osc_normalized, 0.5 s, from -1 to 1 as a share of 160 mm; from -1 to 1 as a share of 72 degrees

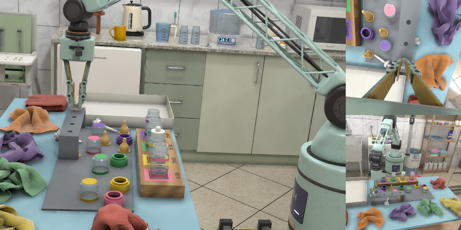R 913 -350 130, 0 0 -100, 100 0 0, 16. Base. Camera 732 1453 683, -10 -95 -31, -99 8 8

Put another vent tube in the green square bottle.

[0.001, -0.001, 0.206, 0.000, 0.000, 0.000, 0.88, 0.000, 0.000, 0.000]
